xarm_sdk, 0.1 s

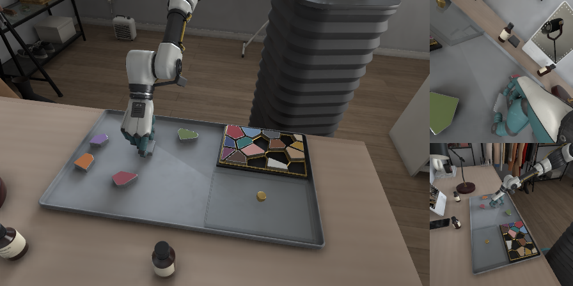R 327 -595 13, 0 0 -100, 98 -18 -1, 26, tips 16 19 107, 16 76 108, 6 44 64, -10 41 57, -21 41 52. Base. Camera 860 -500 544, -71 12 -70, 12 99 5
arm.set_servo_cartesian([327.5, -595.0, 12.6, -179.7, -0.2, 79.5])
arm.set_gripper_position(231)
arm.move_thumb(16.4, 18.7, 106.8)
arm.move_index(16.3, 75.6, 108.0)
arm.move_middle(6.3, 43.8, 64.2)
arm.move_ring(-9.7, 41.1, 57.2)
arm.move_little(-21.4, 41.0, 51.8)
base.move(0.0, 0.0, 0.0)

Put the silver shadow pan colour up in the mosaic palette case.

arm.set_servo_cartesian([327.2, -594.6, 14.0, -179.7, -0.2, 79.5])
arm.set_gripper_position(100)
arm.move_thumb(16.3, 25.1, 104.7)
arm.move_index(17.3, 68.3, 105.8)
arm.move_middle(6.3, 43.8, 63.4)
arm.move_ring(-9.9, 41.0, 57.3)
arm.move_little(-21.0, 41.3, 51.2)
